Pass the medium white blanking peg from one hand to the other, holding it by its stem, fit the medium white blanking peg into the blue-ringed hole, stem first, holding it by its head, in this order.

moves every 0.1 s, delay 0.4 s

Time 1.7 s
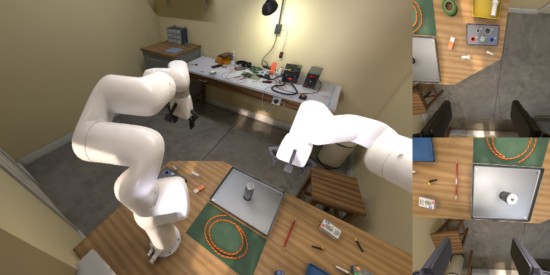C542 R577645364500600500414500551089e596570259 L470634422500600500414500551089e460567316

hold
R497501501500501500500
R492503503501504501494 L499502499499500499496
R483508506501508503500 L497504498498500497500
R474513510502512504489 L495506497497500495494
R466518513502516505500 L493507496496500493500
R462517514502517506494 L492510494495500492492
R462518514502518506500 L489512494495500491500
R462519515502518506494 L490513493494500490492
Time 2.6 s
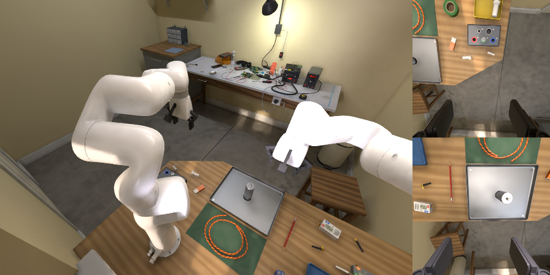C542 R573647366497600501418497558083e595571260 L470635422503600498414503551084e460567316

R462519515501518507500 L490512493494500490500
R462518515501518507493 L490512493494500490493
R462518514501518507500 L490511494494500490500
R461518515501518507493 L489513493493500489492
R463519515500518507500 L490512494494500489500
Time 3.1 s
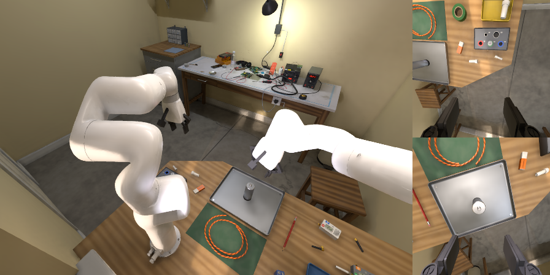C542 R554656373489599506441489580069e593574269 L465641419518598489416521550069e458566319

R462519515500518508494 L489512494494499490492
R461518515499518508500 L490512493494500490500
R462518515499518508494 L489512493494500490493
R462518515499517508500 L490512493494500490500
R462519514499517509493 L490512494494500490493
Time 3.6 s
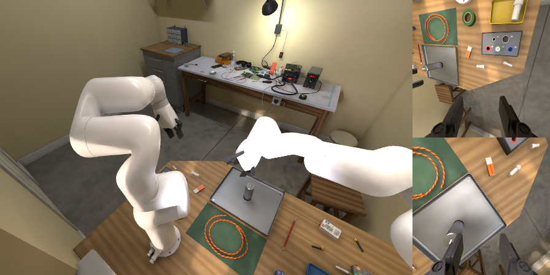C542 R534666381479597511471484594058e588580278 L460647415535591480422541547057e455567325

R462518515499517509500 L490512494494500490500
R463518515498517509494 L490511493494500490495
R463519514497517509500 L491509494494500491500
R464520515497517509497 L492508495495500493500
R466522514497516509500 L495507497497500495500
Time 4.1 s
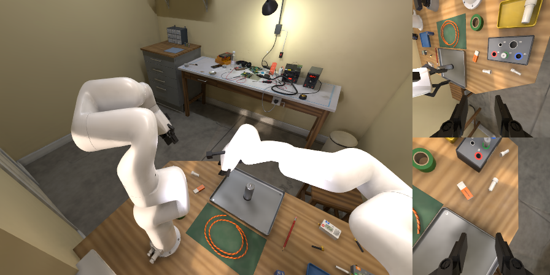C542 R514675388470594516504485599044e581590287 L455653412550581470430558542042e451568333

R469523512497515509500 L497504498498500496500
R478521511498513507500 L498502499
R485519508498510506500
R492514505499507504500
R496509503500504503500
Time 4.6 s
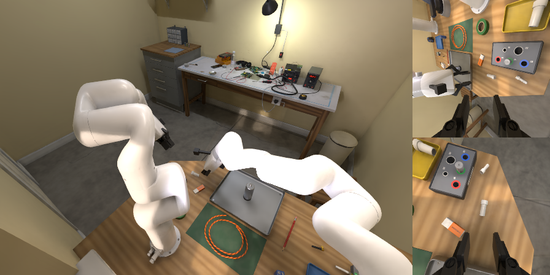C542 R496685395461590520534494594038e572603294 L451657409560572465438570537039e447570340

R496504501
R499503501500501500500
hold
R500499500500500500500
hold
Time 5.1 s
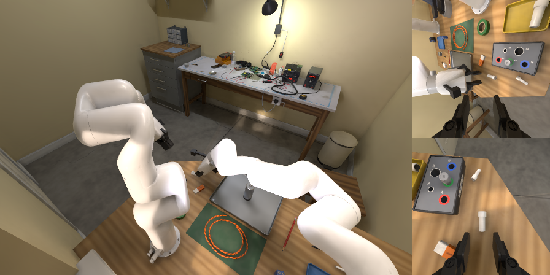C542 R490693398457587523547500588038e568612297 L450657409561571464439571536039e446570341

hold
R500500500
R499501500
R498505501
R496509502
R494515504
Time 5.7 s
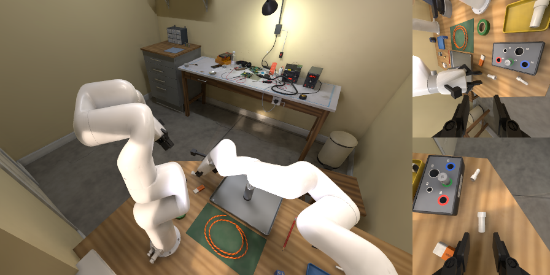C542 R490693398457587523548500588038e568613297 L451657409561571464439571536039e447570341

R493518505
R493517505
R493514504
R494508503
R497505502
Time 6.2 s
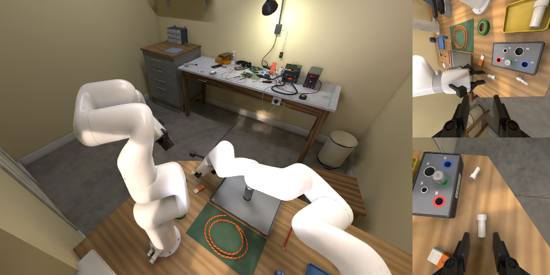C542 R488697399457587523547500588038e566616298 L451657409561571464439571536039e447570341

R500503502
hold
hold
R500500499500500501462
hold
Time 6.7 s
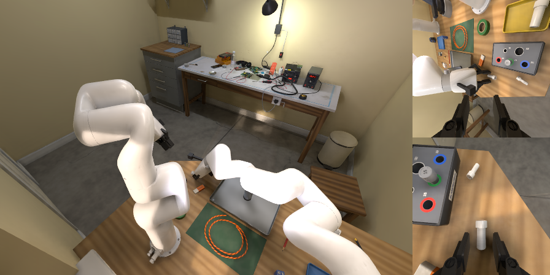C542 R486703401457587523548500588038e564624300 L451657409561571464439571536039e447570341

hold
hold
hold
hold
hold
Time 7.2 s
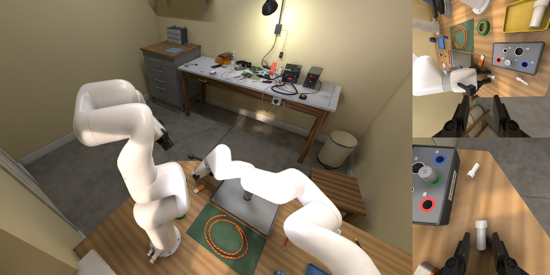C542 R486703401456587523547500588033e564624300 L451657409561571464439571536039e447570341

hold
hold
hold
R501493500
R501486499501500500500 L501501500
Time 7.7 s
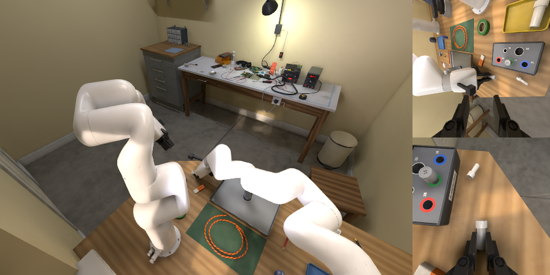C542 R486703401456587523547500588014e564624300 L451657409561571464439571536039e447570341

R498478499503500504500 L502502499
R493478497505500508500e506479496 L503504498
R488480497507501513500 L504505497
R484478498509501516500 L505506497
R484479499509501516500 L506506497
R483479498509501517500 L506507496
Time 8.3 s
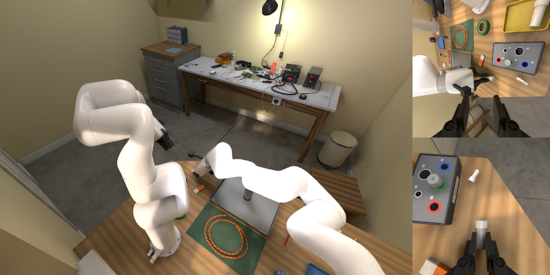C542 R485698401454585525547500588014e565620299 L451658409561571464439571536039e447570341

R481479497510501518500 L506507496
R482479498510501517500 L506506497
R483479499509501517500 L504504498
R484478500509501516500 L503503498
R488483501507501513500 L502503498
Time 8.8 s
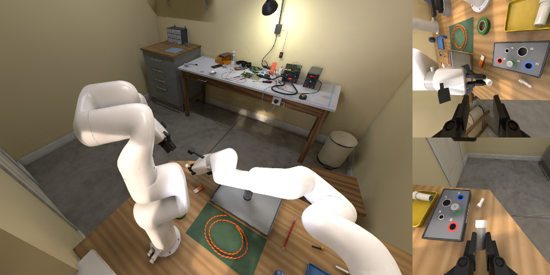C542 R478687399435567536549500587014e572614300 L453661407561571464439571536039e447570341

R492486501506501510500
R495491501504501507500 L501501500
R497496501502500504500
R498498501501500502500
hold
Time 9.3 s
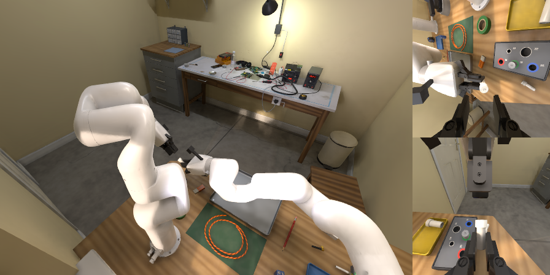C542 R470677398422542546550500586014e582624306 L455663406561571464439571536039e448570340

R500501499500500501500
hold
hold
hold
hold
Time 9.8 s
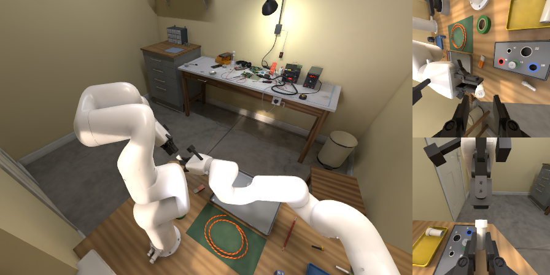C542 R468674399419534548551500586014e584629308 L456663406561571464439571536039e448570340

L503503498
L507507496
L511511493
L512512493
L509510494
L506506497
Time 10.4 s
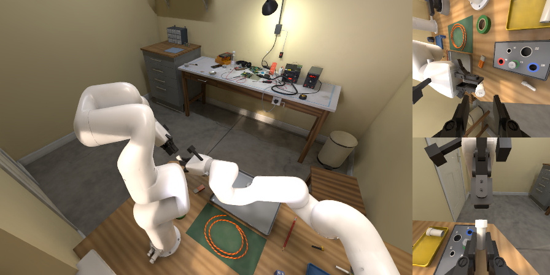C542 R468674398419534548551500586014e584630308 L456664406561571464439571536039e448570340

L502503498500500500500
hold
hold
L500500501500500500461
hold
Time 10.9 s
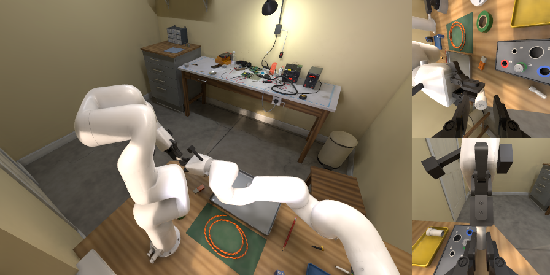C542 R468674399419534548551500586014e584630308 L461669403561571464439571536039e449569339

hold
hold
hold
hold
hold
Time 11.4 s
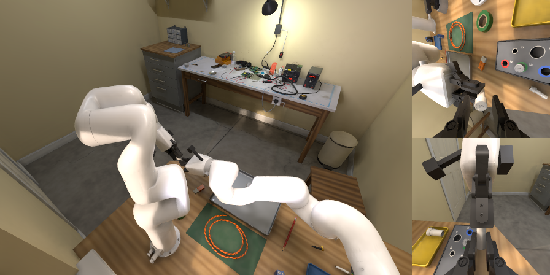C542 R468674398419534548551500586014e584630308 L461669403561570464440571536033e449569339

hold
hold
hold
R500500500500500500520
hold
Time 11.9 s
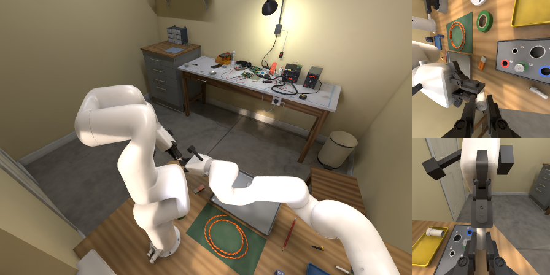C542 R468674398419534548551500586014e584630308 L461669403561570464440571536019e449569339

hold
hold
hold
hold
R503500498
R508499495
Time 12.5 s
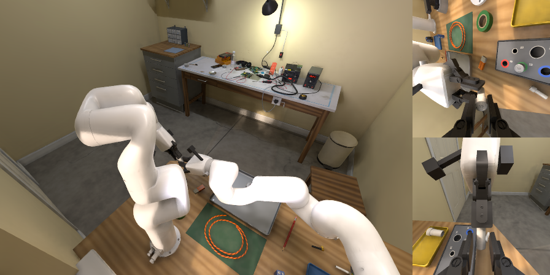C542 R468674399419534548551500586031e584630308 L461669403561570464440571536019e449569339

R518497490 L499500499500500501500
R529494484 L497501499502500503500
R535490479 L494503499504500507500
R535485477 L490505499507500511500
R529483480 L488506499509500514500
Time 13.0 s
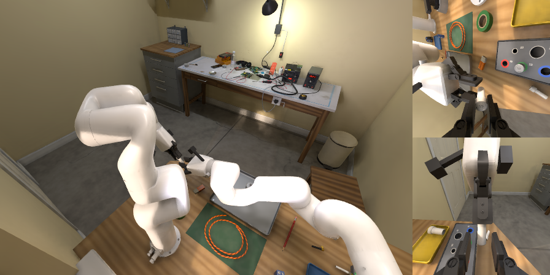C542 R471674397419534548551500586034e586630308 L461669403561570464440571536019e449569339

R521488486 L486506499510500516500
R511493492 L486507499510500517500
L485507499510500518500
L485507499510500518500
L486507498510500518500
